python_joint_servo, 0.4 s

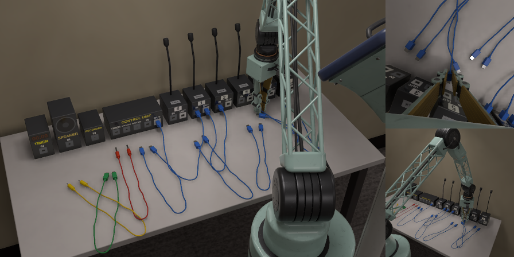R joints 111 43 110 0 27 -38, -229 -686 27, 0 0 -100, 95 30 0, 14. Torso joints 52. Base. Camera 625 729 1317, -28 -70 -65, -93 37 0
arm.servo_j([1.932, 0.755, 1.912, -0.003, 0.475, -0.663])
arm.gripper.move(0.014)
torso.move(0.052)
base.move(0.000, 0.000, 0.000)

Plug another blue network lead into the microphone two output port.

arm.servo_j([1.928, 0.728, 1.909, -0.003, 0.505, -0.638])
arm.gripper.move(0.000)
